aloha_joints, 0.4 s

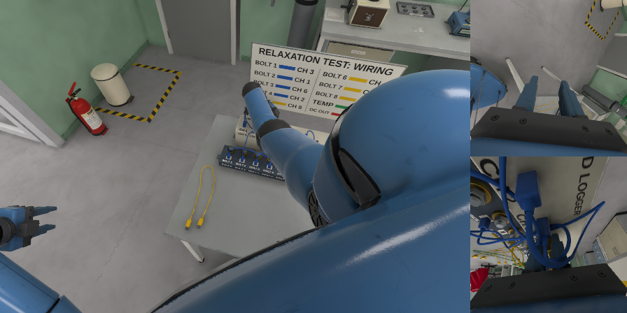R joints 28 45 33 -31 -92 117, 495 -563 981, -44 -36 -82, 62 -78 0, 15. L joints 17 14 112 26 -106 -135, 554 267 1124, 40 -32 -86, 67 -54 51, 40. Torso joints 838. Base. Head -36 57. Camera 84 -38 1751, 44 -32 -84, -58 -81 0
[0.301, 0.250, 1.946, 0.452, -1.845, -2.348, 0.42, 0.482, 0.779, 0.568, -0.550, -1.614, 2.037, 0.16, 0.838, 0.000, 0.000, 0.000, -0.624, 0.995]

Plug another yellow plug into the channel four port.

[0.299, 0.253, 1.945, 0.451, -1.846, -2.345, 0.42, 0.487, 0.771, 0.582, -0.539, -1.614, 2.027, 0.00, 0.837, 0.000, 0.000, 0.000, -0.621, 0.995]
